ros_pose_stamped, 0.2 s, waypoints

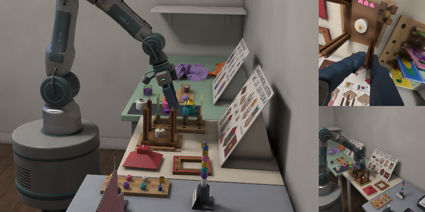R 289 -376 125, 21 -26 -94, 78 62 0, 17. Base. Camera -904 -1454 637, 68 66 -30, 70 -71 1
pose: {position: {x: 0.2887, y: -0.3764, z: 0.1251}, orientation: {x: 0.428, y: 0.888, z: -0.073, w: 0.151}}
gripper: {position: 0.0169}
base: {forward: 0.0000, left: 0.0000, turn_left: 0.000}

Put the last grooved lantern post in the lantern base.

pose: {position: {x: 0.2887, y: -0.3763, z: 0.1246}, orientation: {x: 0.428, y: 0.888, z: -0.072, w: 0.150}}
gripper: {position: 0.0300}
base: {forward: -0.0001, left: 0.0002, turn_left: 0.000}
